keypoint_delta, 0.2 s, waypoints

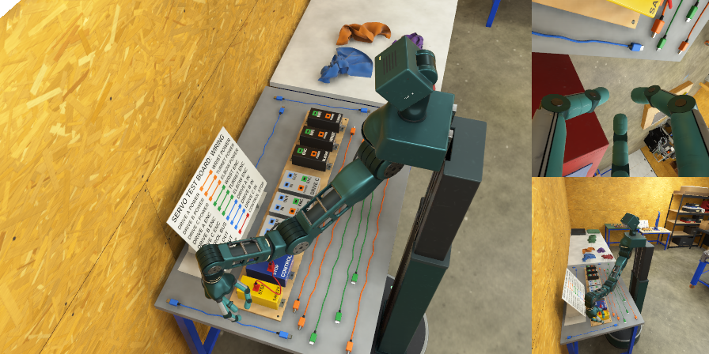R -148 1397 608, 46 82 -33, 68 -57 -46, 32, tips 0 -24 152, 20 12 152, -21 12 152. Base. Camera 1556, -4 78 62, 100 5 0

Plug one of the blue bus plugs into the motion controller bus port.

R495508518484497478464502467i500500500m500500500 B500500500
